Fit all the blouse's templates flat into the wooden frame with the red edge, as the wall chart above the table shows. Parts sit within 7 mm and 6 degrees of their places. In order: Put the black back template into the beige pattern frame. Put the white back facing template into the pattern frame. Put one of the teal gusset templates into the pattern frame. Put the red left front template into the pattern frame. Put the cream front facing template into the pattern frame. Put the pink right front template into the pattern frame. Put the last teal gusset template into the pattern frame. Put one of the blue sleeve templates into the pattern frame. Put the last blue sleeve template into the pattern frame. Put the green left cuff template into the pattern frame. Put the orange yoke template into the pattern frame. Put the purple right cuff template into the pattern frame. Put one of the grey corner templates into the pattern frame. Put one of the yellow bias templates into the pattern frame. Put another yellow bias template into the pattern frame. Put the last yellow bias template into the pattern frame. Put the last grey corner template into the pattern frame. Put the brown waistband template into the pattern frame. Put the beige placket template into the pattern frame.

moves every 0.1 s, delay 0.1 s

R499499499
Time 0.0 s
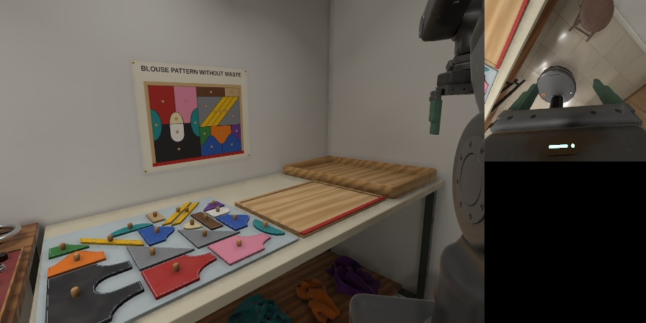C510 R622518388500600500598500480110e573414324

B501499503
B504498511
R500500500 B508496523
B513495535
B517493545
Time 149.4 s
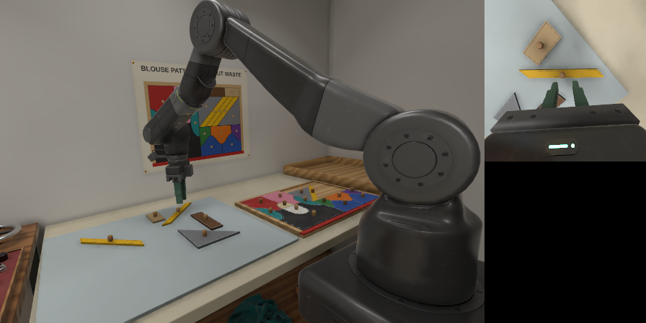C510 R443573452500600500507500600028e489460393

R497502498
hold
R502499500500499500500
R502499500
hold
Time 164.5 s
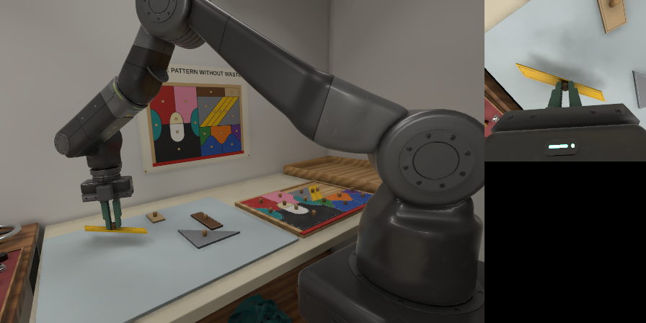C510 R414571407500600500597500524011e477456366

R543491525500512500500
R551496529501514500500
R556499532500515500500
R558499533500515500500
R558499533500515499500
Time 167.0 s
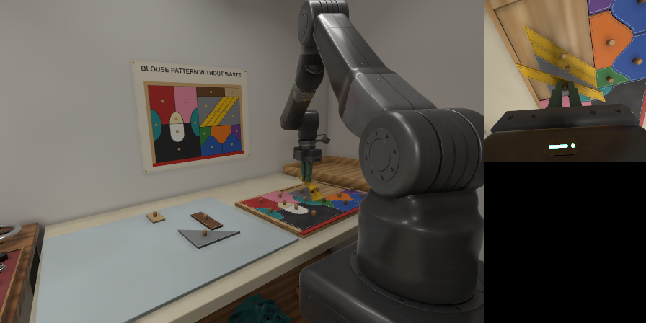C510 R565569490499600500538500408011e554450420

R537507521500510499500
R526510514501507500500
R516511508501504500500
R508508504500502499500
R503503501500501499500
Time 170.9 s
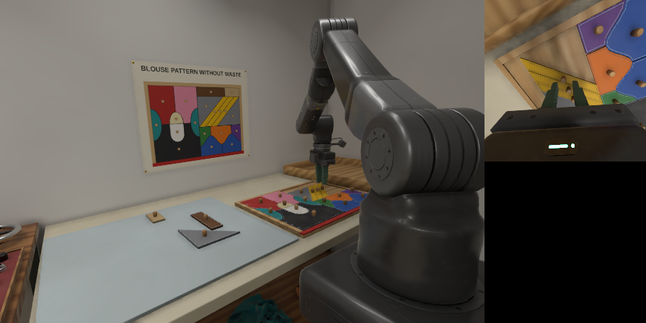C510 R574572493500600500529500404027e558454422

R462494466500489500500
R455497459500487500500
R451498455500486500500
R450498454500486500500
R450499455500485500500
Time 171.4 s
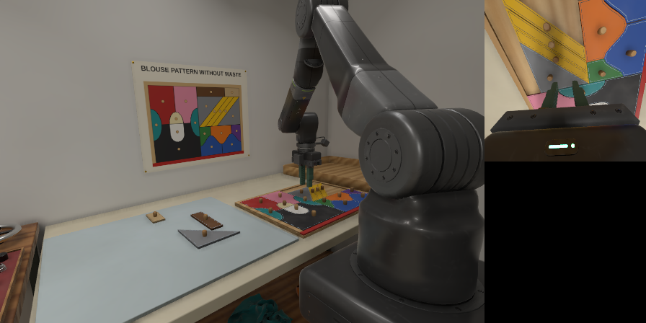C510 R551570474501600500550500414027e544442411

R450499455500485500500
R450499454500486501500
R450499454499486501500
R451500455499485500500
R451500455500485500500
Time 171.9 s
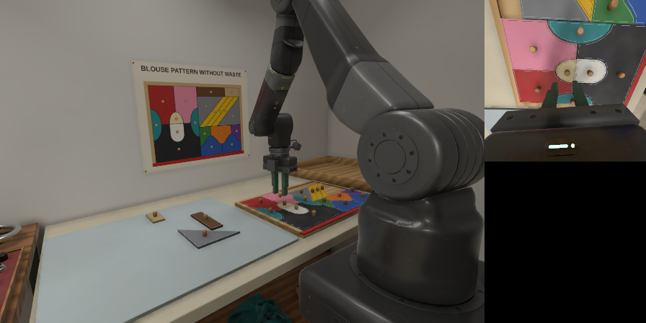C510 R521571448501600500574500433027e528435397

R450499455500486501500
R450499454499486501500
R450499455499485500500
R451499455500485500500
R452499456500486501500
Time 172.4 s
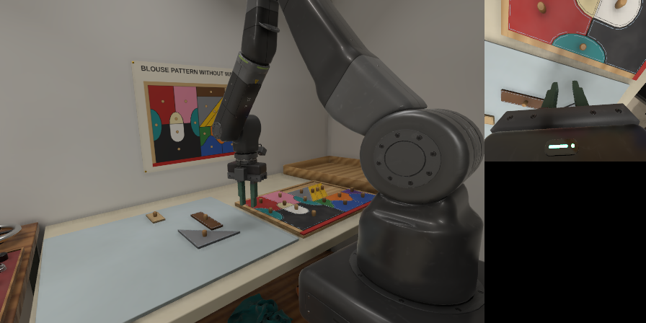C510 R496570427501600500588499453027e513432382

R454500458499487501500
R459502464499488501500
R467505471500490501500
R476507479500493501500
R485508487499496500500
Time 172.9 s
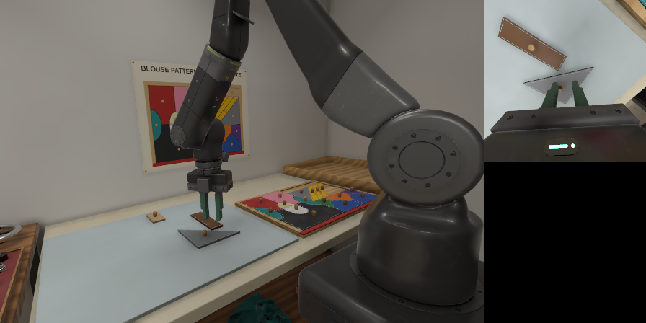C510 R474572408500600501596500474027e502434370

R493506493499498500500
R498503497
hold
hold
hold
hold
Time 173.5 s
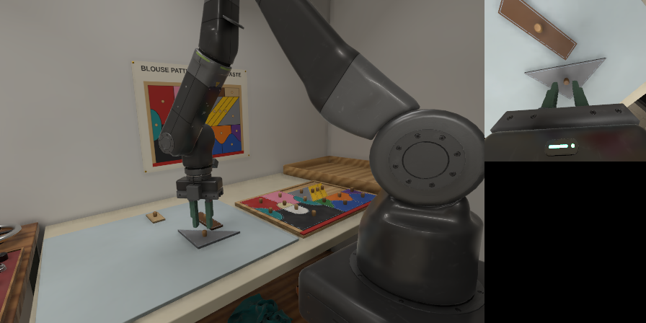C510 R470574406500600500597500476027e499435370

R502499500
R503499501
hold
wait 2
R502507499
R504514500
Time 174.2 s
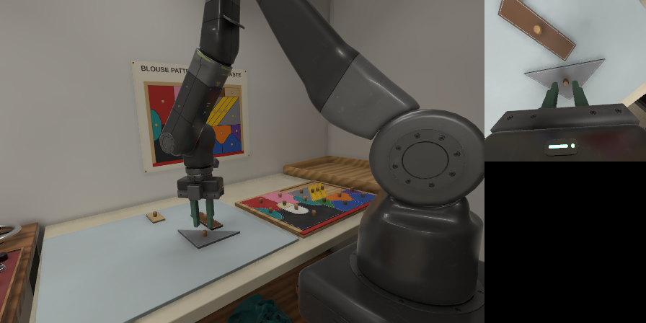C510 R471574406500600500597500476027e499436371

R503514500
R502510500
R501505499
hold
hold
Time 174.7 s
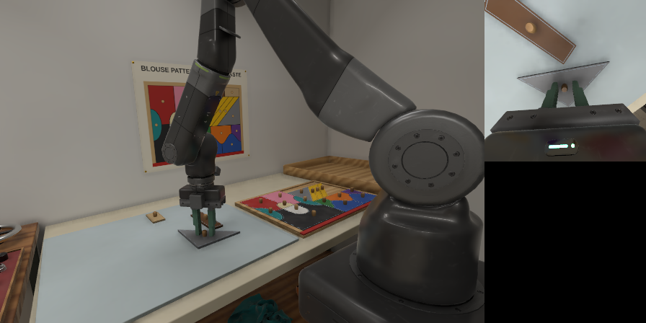C510 R471580406500600500597500476027e496439373

hold
R501499500500499501472
hold
R502499500500500500500
hold
hold
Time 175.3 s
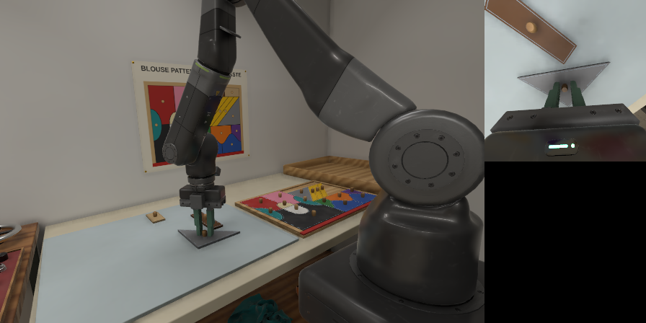C510 R472580406500600500597500477012e496439373

hold
R501493499
R501482499
R505476503500498500500
R512478509500496500500
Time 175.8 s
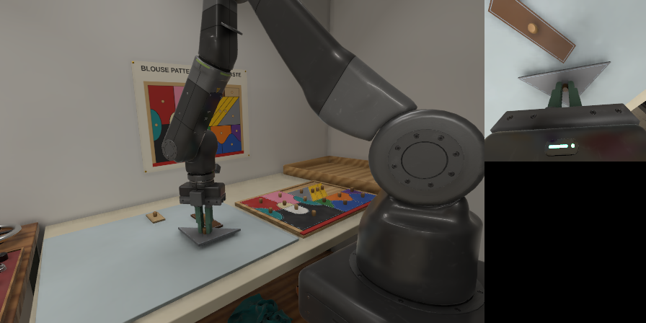C510 R472575406500600500597500477011e500435371

R521483517500493500500
R530488524500489500500
R538492531500485500500
R546496536500483500500
R550499540501482500500
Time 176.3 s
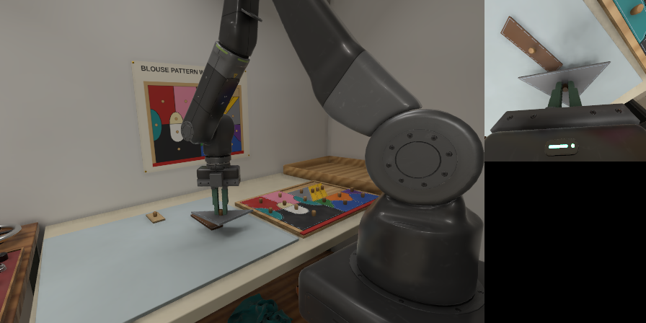C510 R487569418500600499600500497011e512431378

R551500541501481500500
R551499541501480499500
R551499540501480499500
R550499540501481499500
R550500541501481499500
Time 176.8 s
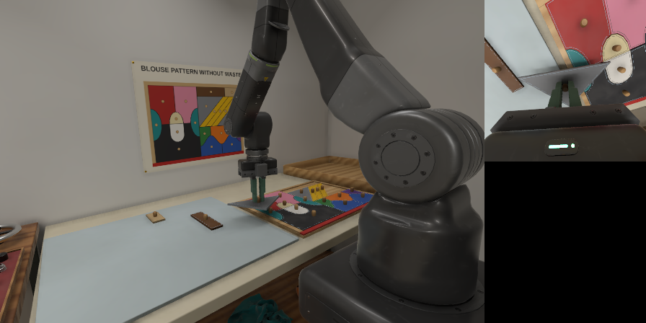C510 R517569441499600500593501536011e527432392

R550500541500481500500
R550500541500481500500
R550499541501481499500
R550499541501480499500
R550499541501480499500
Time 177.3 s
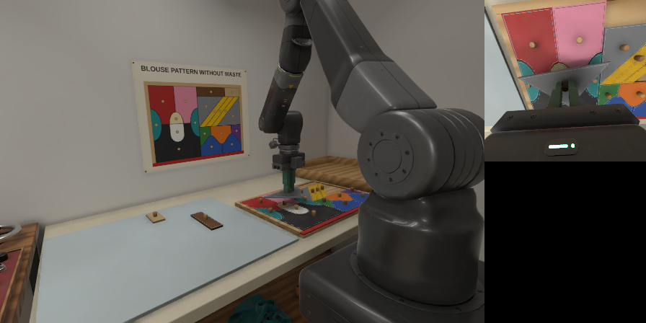C510 R542569461499600500577501563011e543437406

R550500541501481500500
R549500540500481500500
R549499540500481499500
R548499539501481499500
R546499537501482500500
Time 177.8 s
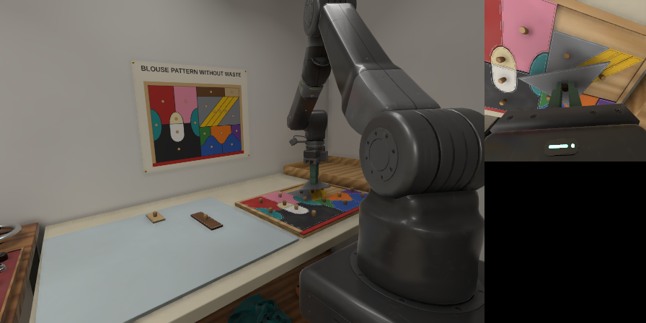C510 R570569483500600499550501587011e558448418

R540502532501484500500
R532506526501487500500
R523510518501491499500
R515511511501495499500
R507508505500497500500
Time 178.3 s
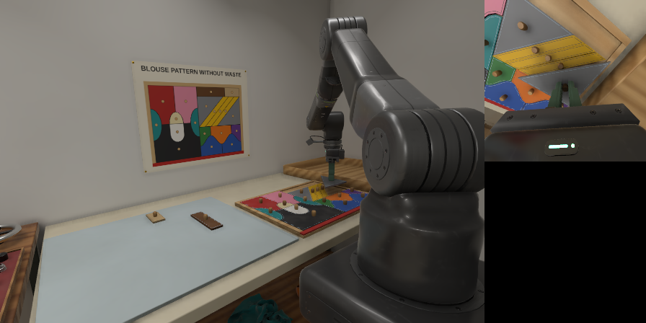C510 R588572497500600500527500596012e567459426

R502503501
hold
hold
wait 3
R498499498
hold
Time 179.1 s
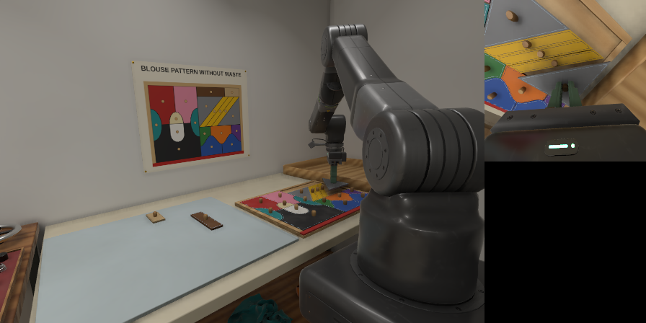C510 R589574498500600499526501597012e567460426

hold
R500498499
hold
R500501499
R500507499
R500511499500500499500
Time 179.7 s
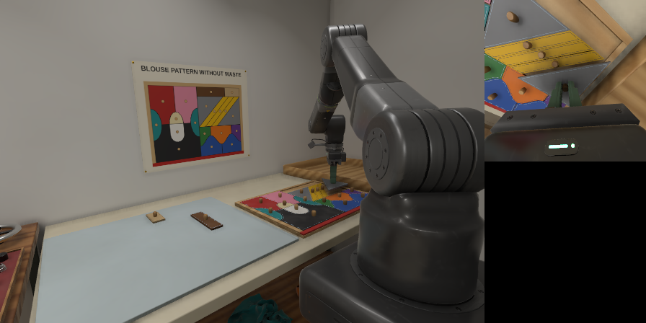C510 R589576497500600499526501597012e567461427

R500511499
R500508499
R501505499
hold
hold
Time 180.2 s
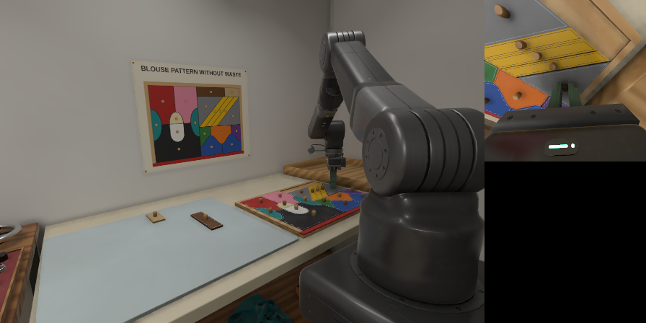C510 R589580498500600499526501597012e567463428

hold
R500499498500500500516
hold
hold
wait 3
R499494499
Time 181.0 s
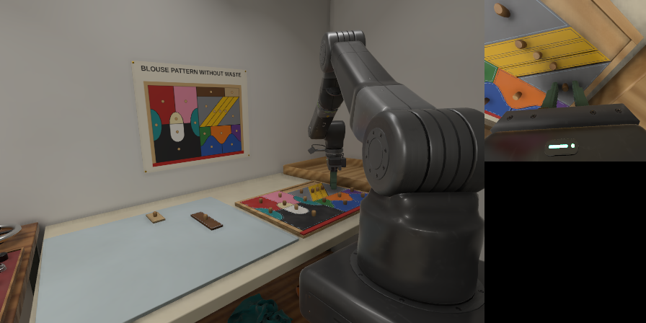C510 R589580497500600499526501597028e567463428

R499484499
R496479497
R488482492
R477487486501501500500
R467491480
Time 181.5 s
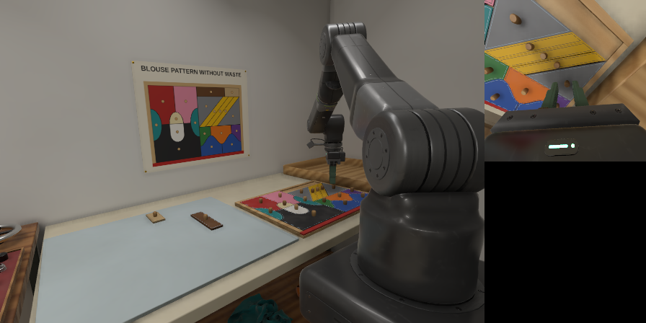C510 R586572496500600499526500597028e564456424

R457493475500501500500
R449496471500502500500
R444498468500502500500
R443499466500502500500
R443499466500502501500
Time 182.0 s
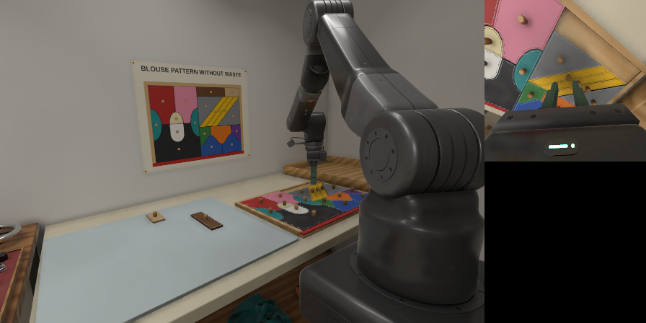C510 R556570480501600500529499596028e549446415

R443499467499502501500
R443499467499502500500
R443500467500502500500
R443499466500502501500
R443499466500502501500
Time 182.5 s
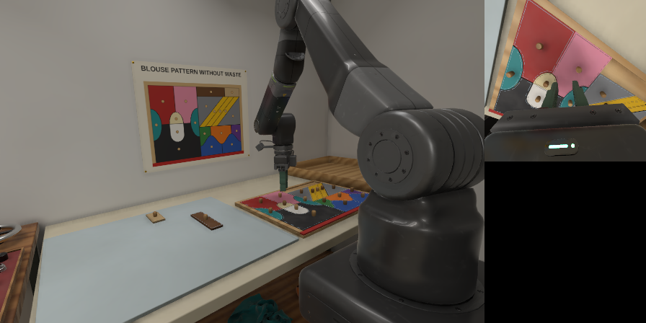C510 R528570466501600500533500595028e531440405

R443499467500503500500
R443499467
R443499467500502501500
R443499467500502501500
R445500468499502501500
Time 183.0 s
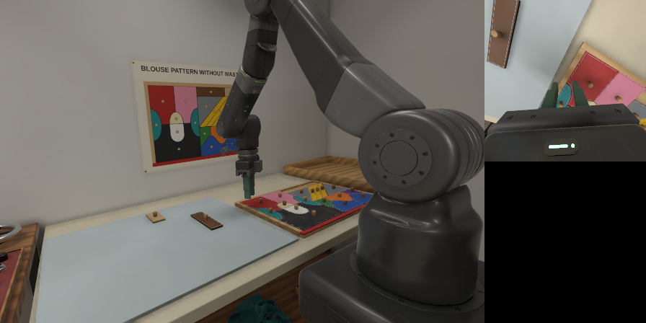C510 R496570449501600501537499593028e514439393

R447500469499502501500
R453501473
R462504478500501501500
R473507484500501500500
R483508489
